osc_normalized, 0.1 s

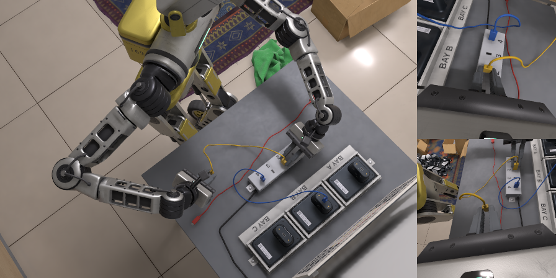R 257 -316 163, 18 69 -71, 97 -24 1, 12. L 450 -143 50, -33 -63 -70, -88 47 -1, 16. Base. Camera 448 -601 1446, -18 29 -94, 91 40 -5

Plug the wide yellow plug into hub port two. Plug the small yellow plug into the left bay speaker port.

[0.000, 0.000, 0.000, 0.000, 0.000, 0.000, 1.00, 0.000, 0.004, 0.000, 0.000, 0.000, 0.000, 0.44, 0.000, 0.000, 0.000]
